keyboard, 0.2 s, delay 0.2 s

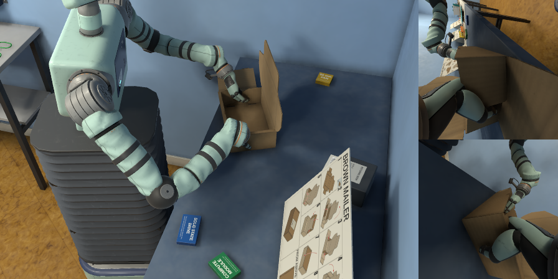R 82 1147 1127, 43 90 7, -13 -1 99, 3, tips 12 32 103, 14 48 104, 4 48 104. L 86 1148 1366, 68 73 4, -7 0 100, 0, tips 12 -31 104, 18 -40 104, 5 -41 104. Base. Camera 1173, -3 70 71, 100 4 0

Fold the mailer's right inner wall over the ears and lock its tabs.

R> a1 f3 l1 x3
